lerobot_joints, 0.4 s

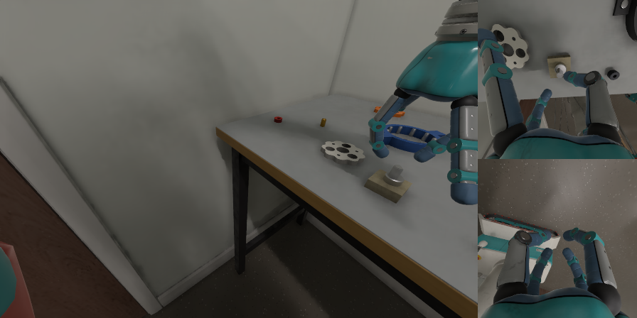R joints -11 51 -101 76 -40 -33 -24, -154 -410 451, -2 0 -100, -89 45 1, 30, tips 0 -22 123, 21 0 123, 0 22 123, -21 0 123. L joints 94 19 -83 80 -86 80 9, 444 -22 889, 0 1 -100, 35 -94 -1, 31, tips 0 22 123, 95 0 110, 0 -22 123, -96 0 109. Torso joints 406. Base. Head 34 34. Camera 150 50 1016, 68 47 -57, 56 -83 0
{"right_j1.pos": -11.5, "right_j2.pos": 51.4, "right_j3.pos": -101.2, "right_j4.pos": 76.4, "right_j5.pos": -40.4, "right_j6.pos": -33.4, "right_j7.pos": -24.2, "right_grip.pos": 24, "right_thumb_x.pos": 0.0, "right_thumb_y.pos": -21.9, "right_thumb_z.pos": 123.3, "right_index_x.pos": 21.1, "right_index_y.pos": 0.0, "right_index_z.pos": 122.9, "right_middle_x.pos": 0.0, "right_middle_y.pos": 21.5, "right_middle_z.pos": 123.0, "right_ring_x.pos": -21.1, "right_ring_y.pos": 0.0, "right_ring_z.pos": 122.9, "left_j1.pos": 94.2, "left_j2.pos": 19.0, "left_j3.pos": -83.4, "left_j4.pos": 80.0, "left_j5.pos": -85.6, "left_j6.pos": 80.4, "left_j7.pos": 9.1, "left_grip.pos": 25, "left_thumb_x.pos": 0.0, "left_thumb_y.pos": 22.2, "left_thumb_z.pos": 122.7, "left_index_x.pos": 94.7, "left_index_y.pos": 0.0, "left_index_z.pos": 110.0, "left_middle_x.pos": 0.0, "left_middle_y.pos": -22.2, "left_middle_z.pos": 123.4, "left_ring_x.pos": -95.7, "left_ring_y.pos": 0.0, "left_ring_z.pos": 109.1, "t1.pos": 406.1, "forward.pos": 0.0, "left.pos": 0.0, "turn_left.pos": 0.0, "pan.pos": 34.4, "tilt.pos": 34.4}

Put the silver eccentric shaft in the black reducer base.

{"right_j1.pos": -11.5, "right_j2.pos": 51.4, "right_j3.pos": -101.2, "right_j4.pos": 76.4, "right_j5.pos": -40.4, "right_j6.pos": -33.4, "right_j7.pos": -24.1, "right_grip.pos": 24, "right_thumb_x.pos": 0.0, "right_thumb_y.pos": -22.0, "right_thumb_z.pos": 123.3, "right_index_x.pos": 21.4, "right_index_y.pos": 0.0, "right_index_z.pos": 123.3, "right_middle_x.pos": 0.0, "right_middle_y.pos": 21.4, "right_middle_z.pos": 123.7, "right_ring_x.pos": -21.4, "right_ring_y.pos": 0.0, "right_ring_z.pos": 123.3, "left_j1.pos": 93.7, "left_j2.pos": 18.9, "left_j3.pos": -83.7, "left_j4.pos": 80.0, "left_j5.pos": -86.0, "left_j6.pos": 80.0, "left_j7.pos": 9.6, "left_grip.pos": 25, "left_thumb_x.pos": 0.0, "left_thumb_y.pos": 22.3, "left_thumb_z.pos": 122.7, "left_index_x.pos": 96.4, "left_index_y.pos": 0.0, "left_index_z.pos": 108.4, "left_middle_x.pos": 0.0, "left_middle_y.pos": -22.1, "left_middle_z.pos": 123.6, "left_ring_x.pos": -96.7, "left_ring_y.pos": 0.0, "left_ring_z.pos": 108.5, "t1.pos": 406.1, "forward.pos": 0.0, "left.pos": 0.0, "turn_left.pos": 0.0, "pan.pos": 34.3, "tilt.pos": 34.4}
